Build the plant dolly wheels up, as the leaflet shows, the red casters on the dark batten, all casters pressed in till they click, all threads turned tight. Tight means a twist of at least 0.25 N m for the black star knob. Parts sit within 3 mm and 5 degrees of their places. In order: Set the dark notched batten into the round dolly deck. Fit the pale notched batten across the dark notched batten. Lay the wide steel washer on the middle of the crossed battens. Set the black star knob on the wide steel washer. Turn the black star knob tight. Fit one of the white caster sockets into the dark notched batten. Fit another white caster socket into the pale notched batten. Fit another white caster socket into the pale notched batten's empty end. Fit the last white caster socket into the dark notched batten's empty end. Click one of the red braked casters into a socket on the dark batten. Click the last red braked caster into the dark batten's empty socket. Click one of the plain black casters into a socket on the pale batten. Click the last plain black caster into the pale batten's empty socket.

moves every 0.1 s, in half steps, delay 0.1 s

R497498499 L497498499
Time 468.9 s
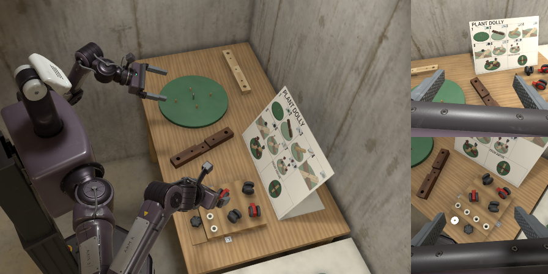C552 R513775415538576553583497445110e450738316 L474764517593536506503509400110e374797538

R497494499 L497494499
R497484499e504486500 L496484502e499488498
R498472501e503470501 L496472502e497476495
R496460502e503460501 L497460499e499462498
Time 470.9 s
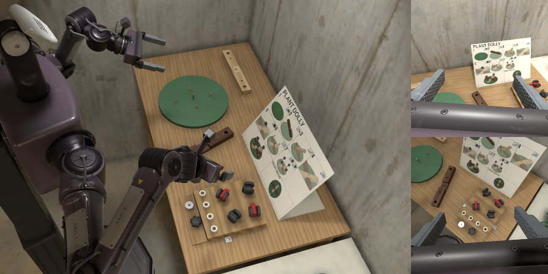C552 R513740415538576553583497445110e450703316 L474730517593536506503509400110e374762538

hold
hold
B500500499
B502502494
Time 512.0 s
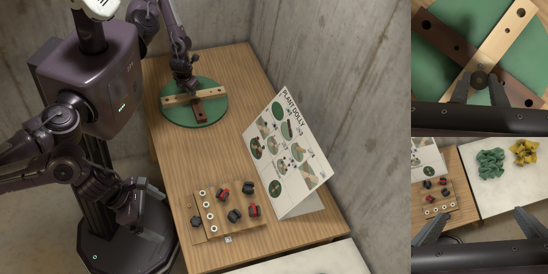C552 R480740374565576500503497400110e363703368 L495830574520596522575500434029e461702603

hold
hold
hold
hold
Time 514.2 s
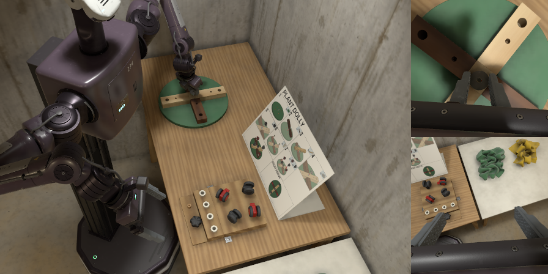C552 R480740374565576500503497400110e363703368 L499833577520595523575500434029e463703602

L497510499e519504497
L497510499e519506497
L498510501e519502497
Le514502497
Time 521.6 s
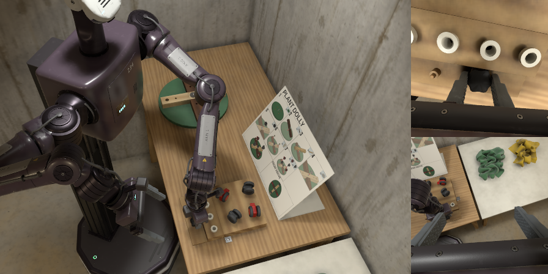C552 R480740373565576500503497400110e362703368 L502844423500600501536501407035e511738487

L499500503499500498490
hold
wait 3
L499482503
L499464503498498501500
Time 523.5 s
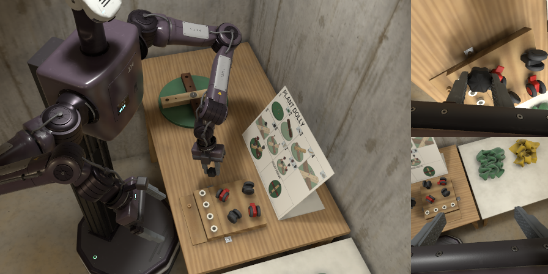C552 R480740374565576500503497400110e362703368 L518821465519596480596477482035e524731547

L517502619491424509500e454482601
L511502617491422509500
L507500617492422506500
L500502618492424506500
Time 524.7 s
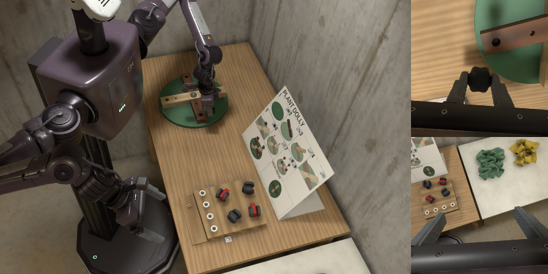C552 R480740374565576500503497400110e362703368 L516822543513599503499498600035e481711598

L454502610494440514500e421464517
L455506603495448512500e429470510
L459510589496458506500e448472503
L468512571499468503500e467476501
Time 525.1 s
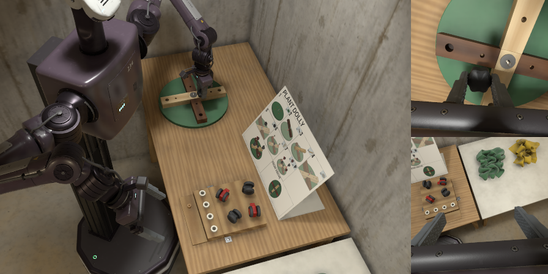C552 R480740374565576500503497400110e362703368 L506824568500600500454500589035e464703602

L480518550501482502500e485494501
L492520529e498504501
L498512510e503502501
Le504498500
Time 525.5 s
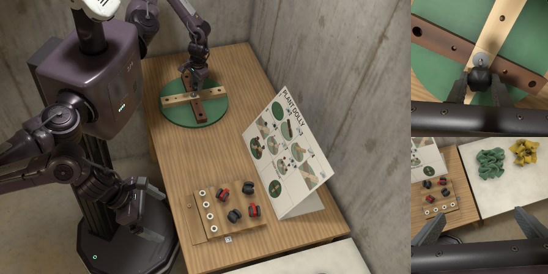C552 R480740374565576500503497400110e363703368 L502827579499600500441500581035e460701602

hold
hold
L498498501
hold
L497500499
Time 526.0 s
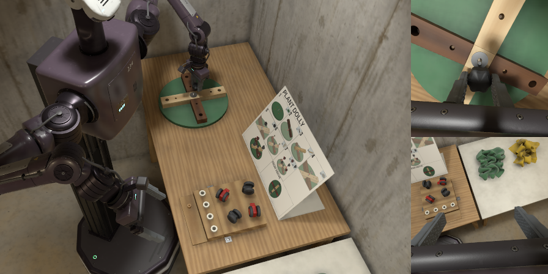C552 R480740374565576500503497400110e363703368 L502828580499600500441499581035e461700602

hold
hold
hold
L496498497499500498500
L493500495
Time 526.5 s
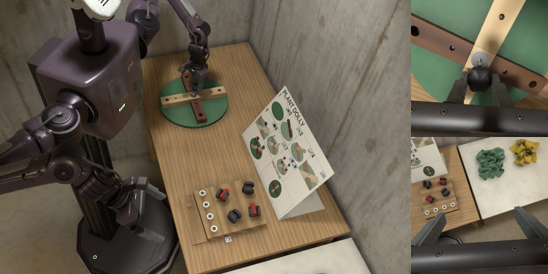C552 R480740374565576500503497400110e363703368 L501828579499600500441499581035e461700602

L490500494
L488500493
L488500495499500498500
L490502494
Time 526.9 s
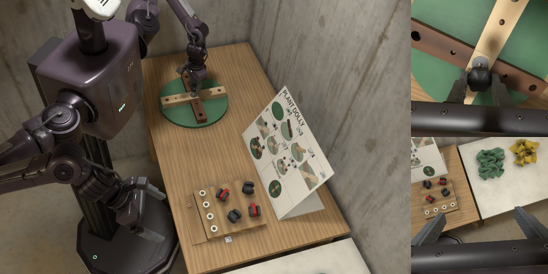C552 R480740374565576500503497400110e363703368 L500828578500600499441500581035e460700602

L490504494
L490506494
L492506497
L495508498
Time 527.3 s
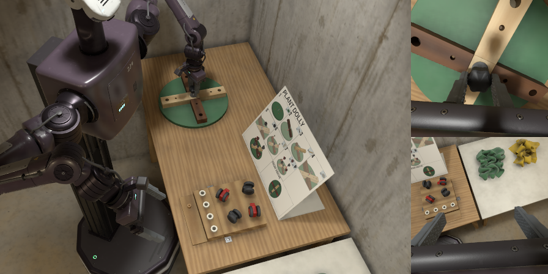C552 R480740374565576500503497400110e363703368 L498829577500600499441501581035e460700602

L497510499
L500510500
L498510501
L498510501
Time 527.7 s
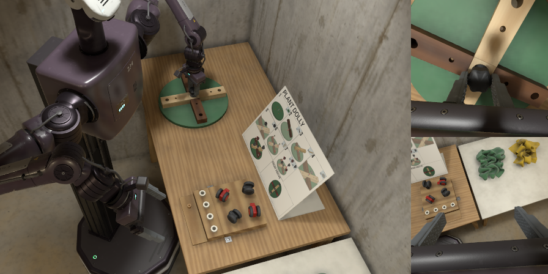C552 R480740374565576500503497400110e363703368 L498832576500600499441501581035e462701602

L498510501
L497506499
L497498499
hold
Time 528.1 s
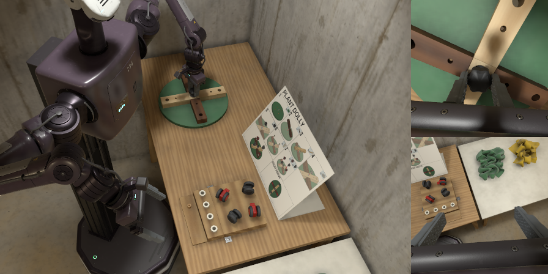C552 R480740374565576500503497400110e363703368 L498833577500600500441500581035e463702602

hold
hold
hold
hold
L497498499499548498500
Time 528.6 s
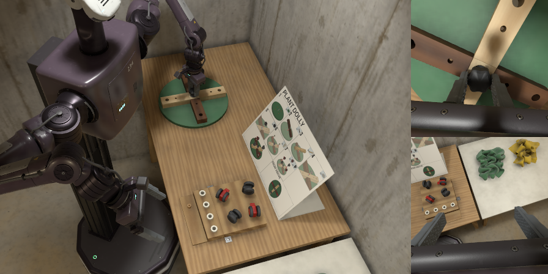C552 R480740374565576500503497400110e363703368 L498833577500600499441500581035e463701602

L497498499499596498500
L497498499499614498500
L499500498499614498500e508496498
L499500498499616498500
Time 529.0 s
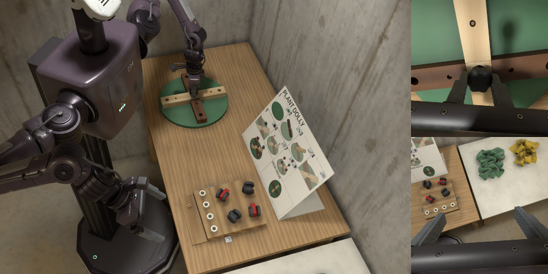C552 R480740374565576500503497400110e362703368 L498833577500600500505500600035e465700602

L499498498499616498500
L497498499499616498500
L497498499499614498500
L497498499499614498500e502496499
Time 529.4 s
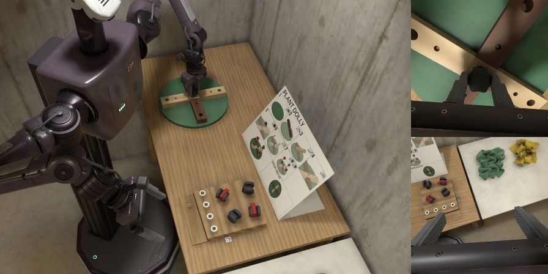C552 R480740374565576500503497400110e363703368 L498833577500600500580500560035e468699601

L497498499499616498500
L497498499497616499500
L497498499497614499500
L497498499497616499500
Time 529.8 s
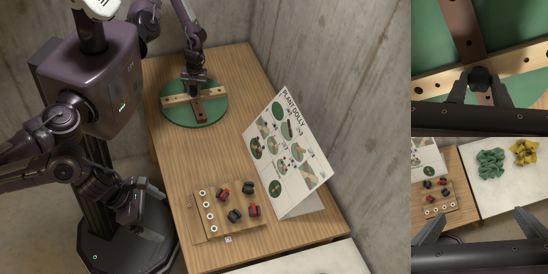C552 R480740374565576500503497400110e363703368 L498833577500600500597500478035e469698601

L497498499497616499500e504498498
L497498499497616499500
L497500499497614499500
L497500499498614501500
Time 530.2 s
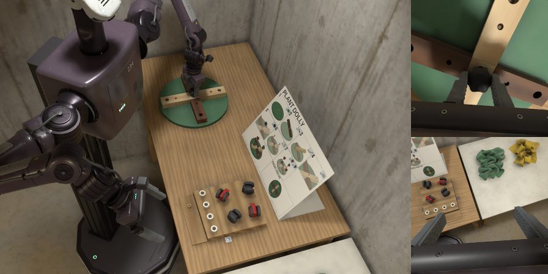C552 R480740374565576500503497400110e363703368 L498833577500600500545500411035e471697600

L497500499500616500500
L497500499499616498500e502498499
L497500499500614500500
L497500499500616500500
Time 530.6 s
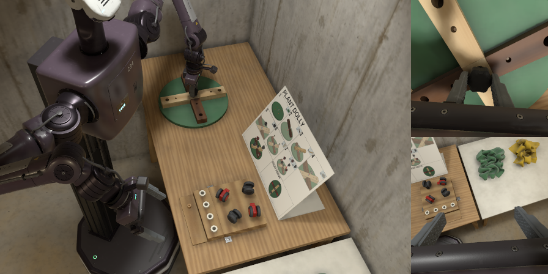C552 R480740374565576500503497400110e363703368 L498833577500600500461500408035e472696600

L497500499500616500500
L497500499500616500500
L497500499500606500516
L497498499500566500500
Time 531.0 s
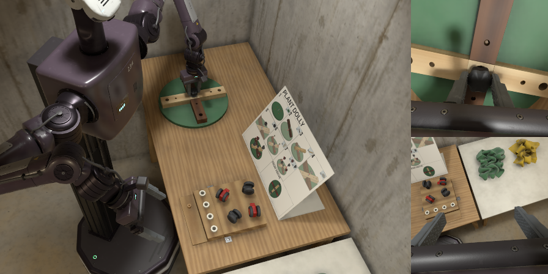C552 R480740374565576500503497400110e363703368 L498833577500600500405500470035e474695599

L497498499500524500500
hold
L498500501500492500500e493504504
L500500500500452500500
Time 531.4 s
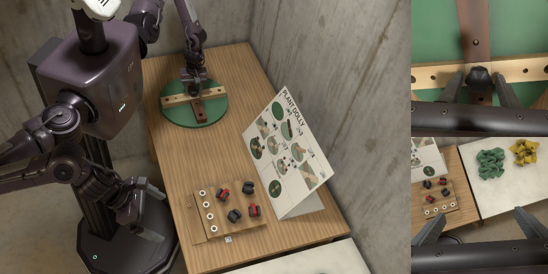C552 R480740374565576500503497400110e363703368 L498833576500600500401500489051e475695599

L500498500500408500500
L498498501500388500500
L498500501500384500500
L496500502500384500500
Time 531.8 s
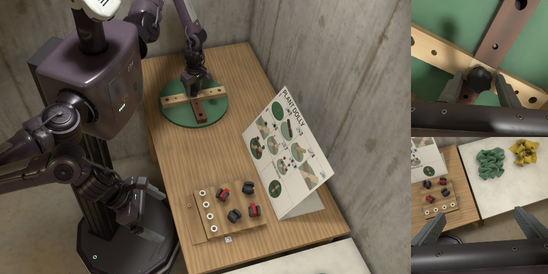C552 R480740374565576500503497400110e363703368 L498833576500600499430500429051e474696599

L498498501500386500500e488506504
L500498500500386500500
L499498498500384500500
L496500500500384500500
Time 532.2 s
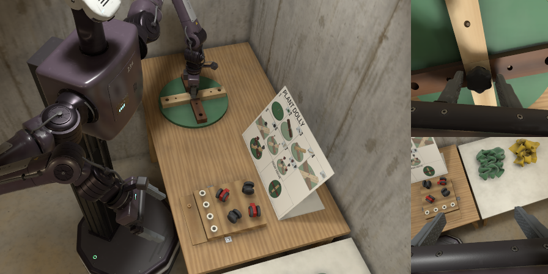C552 R480740374565576500503497400110e363703368 L498833576500600499510499400051e472697600

L498500501500386500500
L498498501498386501500e488508504
L498498501498386501500
L499500498500384500500
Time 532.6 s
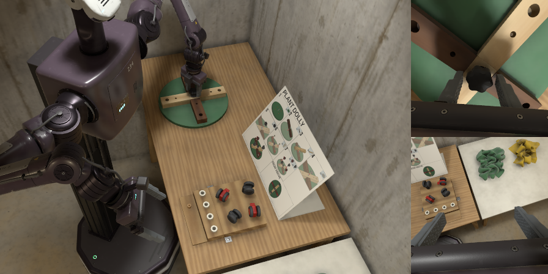C552 R480740374565576500503497400110e363703368 L498833577500600499582499443051e470697601

L497500499501384502500
L497498499501386502500
L498498501500386500500e490506503
L497500499500384500500
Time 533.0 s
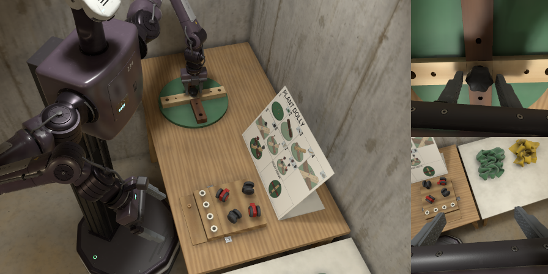C552 R480740374565576500503497400110e363703368 L498833576500600500596500526051e469698601

L498500501500384500500
L498500501498386501500e490506503
L498498501498386501500
L499498498500386500500
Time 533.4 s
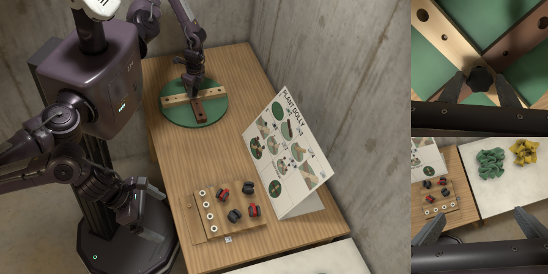C552 R480740374565576500503497400110e362703368 L498833577500600499542501591051e467700602

L497498499500384500500e486508503
L498498501500384500500
L498498501500394500460
L497500499500434500460
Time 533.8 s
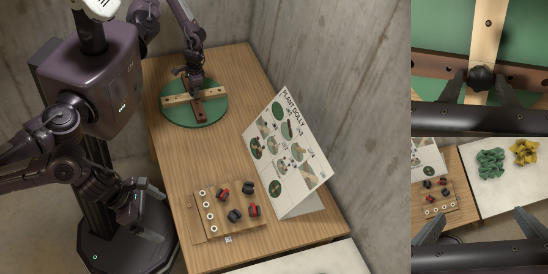C552 R480740374565576500503497400110e363704368 L498833577500600500458500591051e464701602

L497500499500476500460
hold
L500498500500500500460
L500498500500500500490
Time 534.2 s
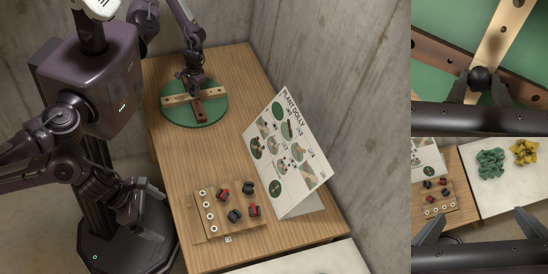C552 R480740374565576500503497400110e363704368 L498833576500600500441500580036e464701602

L500498500500500500490
L500498500500500500490
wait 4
L500500500500550500500
L500500500500598500500
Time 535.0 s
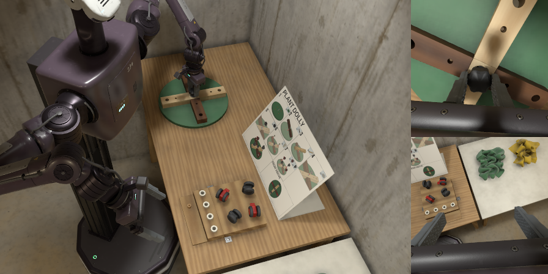C552 R480740374565576500503497400110e363704368 L498833576500600500444500583035e464701602

L500500500500614500500e504496500
L500500500500616500500
L499500498500616500500
L499500498499616498500
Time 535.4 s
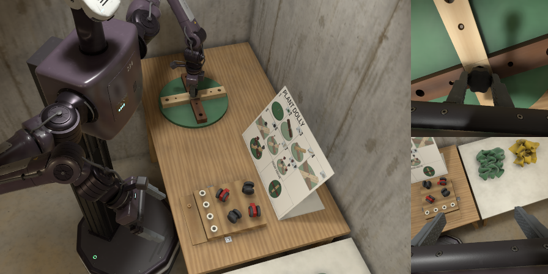C552 R480740374565576500503497400110e363703368 L498833577500600500526500596035e465700602

L499500498499616498500
L499500498499616498500
L499500498499616498500e502500499
L499500498499614498500
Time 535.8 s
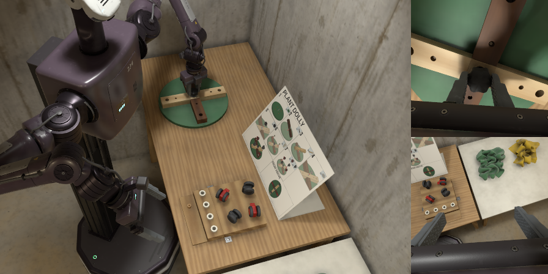C552 R480740374565576500503497400110e363703368 L498833577500600500591500541035e468699601

L499500498499614498500
L498500496499616498500
L498500496499616498500
L498500496499614498500
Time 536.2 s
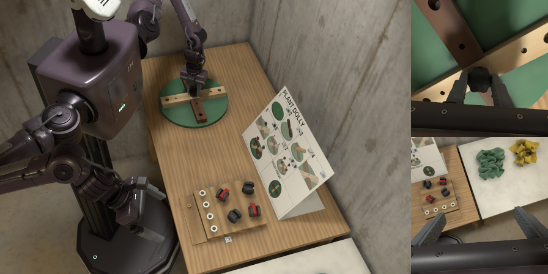C552 R480740374565576500503497400110e363703368 L498833577500600500590500457035e470698601

L496500497499614498500
L496500497499616498500e500500500
L496500497497616499500
L496500497497616499500
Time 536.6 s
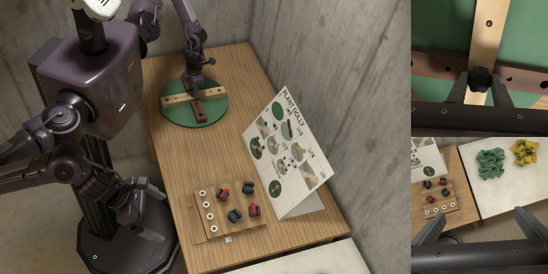C552 R480740374565576500503497400110e363703368 L498833577500600500525500403035e471697600

L497500499497616499500
L497500499497616499500
L497500499497614499500
L497500499497614499500
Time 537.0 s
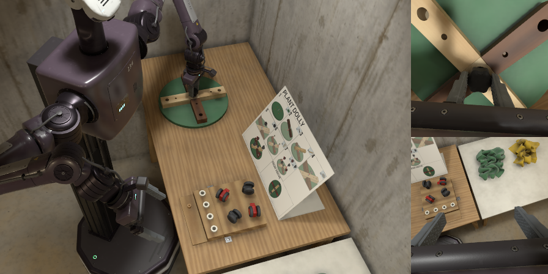C552 R480740374565576500503497400110e363703368 L498833577500600500442500419035e473696600

L497500499497616499500
L497500499498608501516e498500501
L497498499498566501500
L498498501498522501500
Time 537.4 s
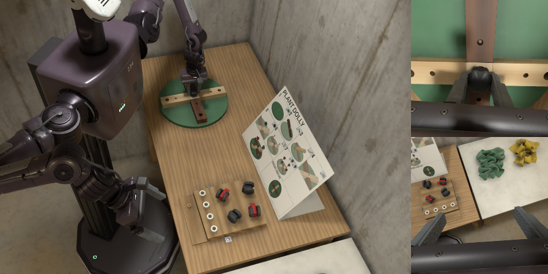C552 R480740374565576500503497400110e363703368 L498833576500600500401500485035e474696599

L498498501498504501500
hold
hold
L498500501500492500500
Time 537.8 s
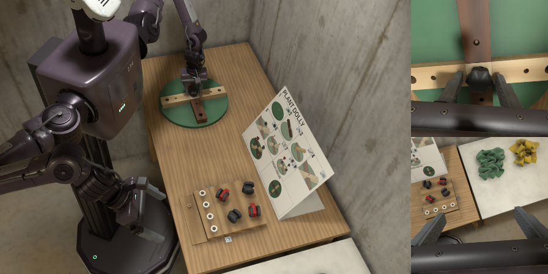C552 R480740374565576500503497400110e363703368 L498833576500600499401500489051e474696599

L498500501500450500500
L497500499500408500500
L497498499500390500500
L497498499500386500500
